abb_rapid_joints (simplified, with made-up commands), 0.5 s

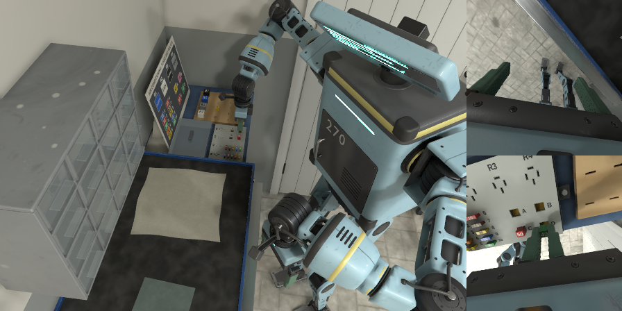R joints 58 100 -96 126 67 -51 64, 187 -476 50, 0 1 -100, -51 -86 -1, 13. L joints 94 46 -84 111 90 -94 64, 415 207 251, 0 0 -100, 0 -100 0, 110. Torso joints 518. Base. Camera 727 544 1098, -31 -61 -73, -91 41 5
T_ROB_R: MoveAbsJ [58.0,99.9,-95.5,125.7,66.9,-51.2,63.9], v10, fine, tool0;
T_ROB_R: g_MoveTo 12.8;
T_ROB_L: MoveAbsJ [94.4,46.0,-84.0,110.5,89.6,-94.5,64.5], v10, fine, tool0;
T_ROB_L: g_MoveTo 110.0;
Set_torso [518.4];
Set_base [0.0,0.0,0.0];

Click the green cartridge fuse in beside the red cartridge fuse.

T_ROB_R: MoveAbsJ [57.6,99.2,-95.9,124.8,66.4,-50.4,64.0], v10, fine, tool0;
T_ROB_R: g_MoveTo 0.0;
Set_base [-0.1,0.0,0.0];
